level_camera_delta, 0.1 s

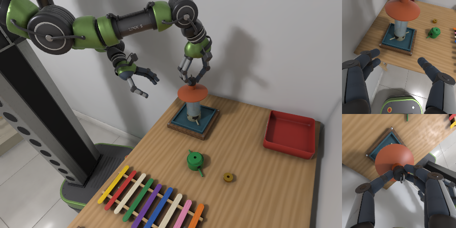R 29 395 592, -20 97 -9, -90 -22 -38, 21, tips 0 -19 144, 12 19 145, -12 20 146. L -145 452 654, 72 64 -26, -33 0 -94, 82, tips 0 50 145, 12 -49 147, -12 -49 147. Base. Camera 606, -9 68 73, 99 13 0

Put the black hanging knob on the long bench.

R499499500500470500485t500519492i500486495m500483494 L500500500500500500501t500499500i500500500m500500500
